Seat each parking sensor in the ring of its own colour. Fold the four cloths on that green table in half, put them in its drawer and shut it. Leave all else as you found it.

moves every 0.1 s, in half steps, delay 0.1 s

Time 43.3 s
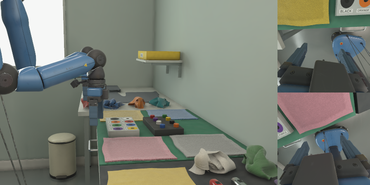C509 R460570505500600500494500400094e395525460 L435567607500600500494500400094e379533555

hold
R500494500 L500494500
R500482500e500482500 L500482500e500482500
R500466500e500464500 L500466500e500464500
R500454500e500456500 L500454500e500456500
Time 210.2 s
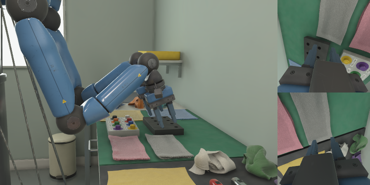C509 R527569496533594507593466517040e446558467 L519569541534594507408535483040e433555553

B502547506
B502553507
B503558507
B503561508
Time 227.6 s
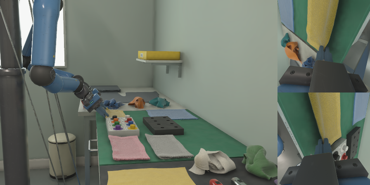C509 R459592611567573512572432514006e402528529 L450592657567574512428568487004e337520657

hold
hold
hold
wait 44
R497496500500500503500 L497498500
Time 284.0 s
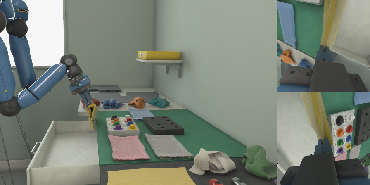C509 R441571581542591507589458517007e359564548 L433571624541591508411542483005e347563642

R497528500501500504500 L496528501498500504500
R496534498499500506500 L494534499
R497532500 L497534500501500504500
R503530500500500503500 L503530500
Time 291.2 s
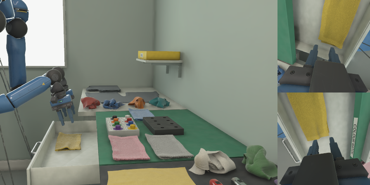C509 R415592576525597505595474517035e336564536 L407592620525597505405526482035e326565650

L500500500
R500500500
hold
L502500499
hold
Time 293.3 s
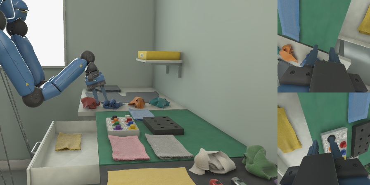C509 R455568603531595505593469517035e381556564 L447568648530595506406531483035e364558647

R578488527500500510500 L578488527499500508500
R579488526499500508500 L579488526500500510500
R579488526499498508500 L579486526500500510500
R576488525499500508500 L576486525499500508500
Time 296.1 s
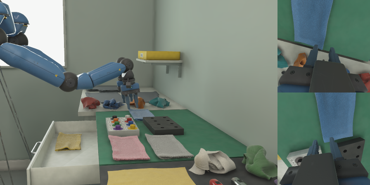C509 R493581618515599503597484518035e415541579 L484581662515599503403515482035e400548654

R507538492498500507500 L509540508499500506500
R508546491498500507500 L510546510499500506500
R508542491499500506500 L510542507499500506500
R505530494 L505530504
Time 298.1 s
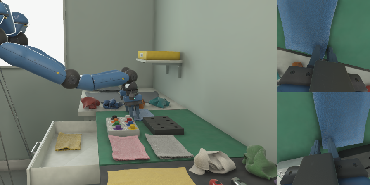C509 R496596616511599501598489518025e418537579 L488596664511599503402511482024e402546655

R502504499500500503496 L503504500500500503496
R503504500
R503504500498500501494 L501504502500500500494
L503504500
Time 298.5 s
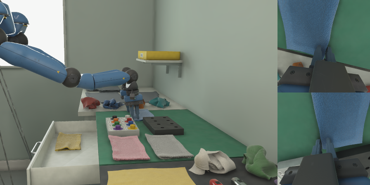C509 R496596616510599502598490518017e419535579 L488596664511599502402511482017e403544656

R503504500500500500493 L503504500500500503494
R504504499500500500493 L503504500500500503494
R506506501500500500495 L503504500
R507504500 L504504502
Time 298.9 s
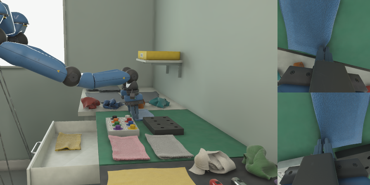C509 R496595616510599501598490518009e420535579 L489596665511599502402511482005e404543656

R507508500 L506504501
R507510500 L506504501500500500490
hold
hold
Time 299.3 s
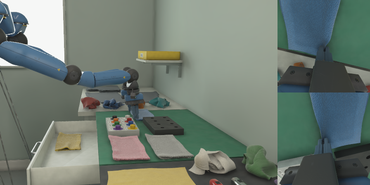C509 R497595616510599502598490518006e420533579 L489596665510599502402511482005e404542656

R506510498
R506502498e502492499 L504496502e500492500
R504490499e502480499 L504482502e500480500
R503476500e500466500 L503468500e500466500
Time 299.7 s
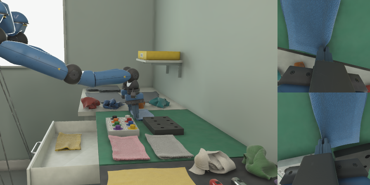C509 R498594616510599501598490518004e421532579 L489595665511599502402511482005e404542656

R500458500500498500490e500460500 L500454500e500458500
R499442498e500458500 L499442498e502456499
R497446500e500460500 L497446500e502458499
R499456498e500460500 L500458500e500458500
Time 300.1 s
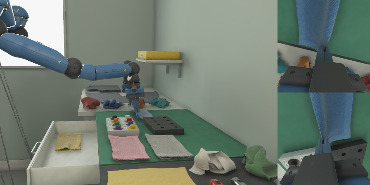C509 R498584616510599501598490519004e421524579 L490584665511599502402511482005e404534656

R500462500e500460500 L500464500e500458500
R500460500e500458500 L500460500e500458500
R500456500e500456500 L500456500e500458500
R500456500e500458500 L500456500e500458500
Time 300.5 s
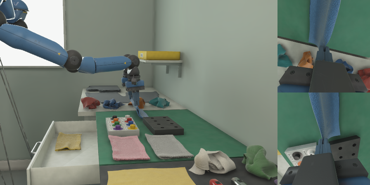C509 R498575616510599501598490519004e420515579 L490575665510599502402511482005e404524656

R500458500e500460500 L497460500e500460500
R500460500e500460500 L497462500e500460500
R500468500e500458500 L500466500e500460500
R500480500e500466500 L500478500e500468500
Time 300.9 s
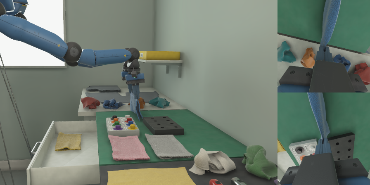C509 R498566616510599502598490519004e421506579 L490566665510599502402511482005e404515656

L500492500
hold
hold
hold
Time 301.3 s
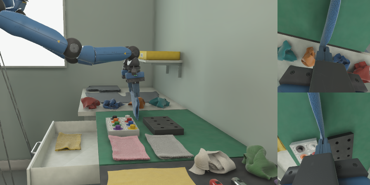C509 R498565616510599502598490519004e421501579 L490565665510599502402511482005e404511656

hold
hold
hold
hold
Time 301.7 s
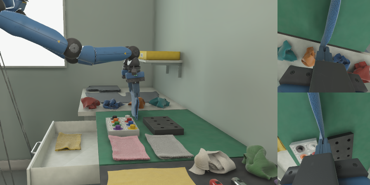C509 R498565616510599501598490519004e421501579 L490565665510599502402511482005e404511656

hold
hold
hold
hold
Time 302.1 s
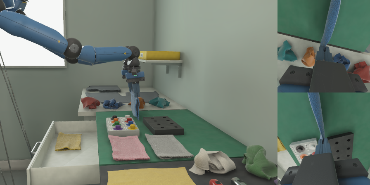C509 R498565616510599501598490519004e421501579 L490565665510599502402511482005e404511656

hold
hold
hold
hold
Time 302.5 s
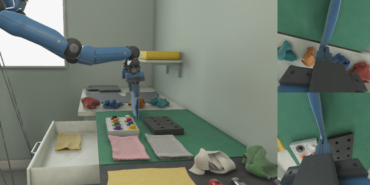C509 R498565616510599501598490519004e421501579 L490565665510599502402511482005e404511656

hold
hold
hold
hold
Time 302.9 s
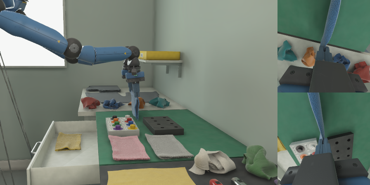C509 R498565616510599501598490519004e421501579 L490565665510599502402511482005e404511656

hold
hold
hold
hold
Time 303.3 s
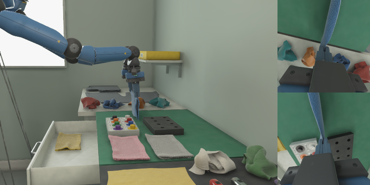C509 R498565616510599501598490519004e421501579 L490565665510599502402511482005e404511656

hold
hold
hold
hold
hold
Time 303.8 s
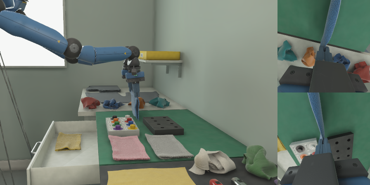C509 R498565616510599501598490519004e421501579 L490565665510599502402511482005e404511656

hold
R486494498500500497500 L486498498500500497500
R472490496502502496500 L472496493
R465490496502502496500 L464496492500498497500
R465488496501500494500 L464494492502498496500
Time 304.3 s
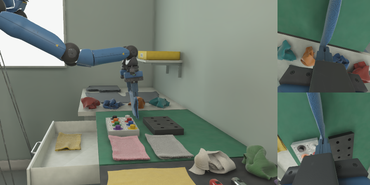C509 R495564616512599502598488518004e417508578 L487565664512599502402512482005e401516655

R461492494501500494500 L461498491501500494500
R457496492501500494500 L460498493501500494500
R454498492501500494500 L457498492501500494500
R454498492501500494500 L454498492501500494500
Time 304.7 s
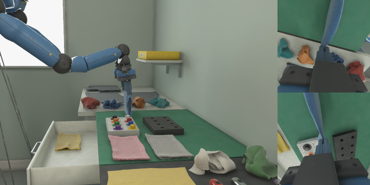C509 R487562614516599503597483518004e408521575 L479564662516599503403516481005e392526654

R454498492501500494500 L454498492502500493500
R454498492501500494500 L456498491502500493500
R456498491501500494500 L456498491501500494500
R457498492500500493500 L454498492501500494500
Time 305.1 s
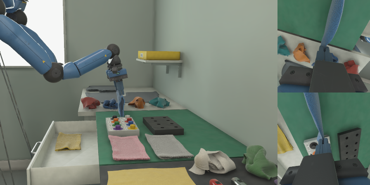C509 R477562613521598504596479517004e399530572 L469563661521598504404522482005e382535653

R457498492500500493500 L457498492501500494500
R454498492501500494500 L457498492501500494500
R454498492502500496500 L454498492501500494500
R455500493502500496500 L454498492501500494500
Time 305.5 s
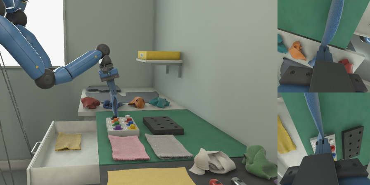C509 R467561611526596505595474517003e390537569 L459563659525597505405526482005e373541651

R454500492501500494500 L456498491501500494500
R456498491501500494500 L456498491501500494500
R457498492501500494500 L457498492501500494500
R455498493501500494500 L457500492501500494500
